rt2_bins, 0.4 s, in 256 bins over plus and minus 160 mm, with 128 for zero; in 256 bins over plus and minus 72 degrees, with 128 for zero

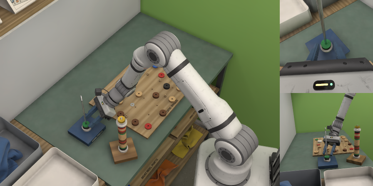R 645 -169 868, 63 43 -64, 57 -82 1, 42. Base. Camera 242 740 2175, 13 -64 -76, -98 -20 0

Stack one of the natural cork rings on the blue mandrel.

0 96 81 127 128 128 128 157 128 128 128
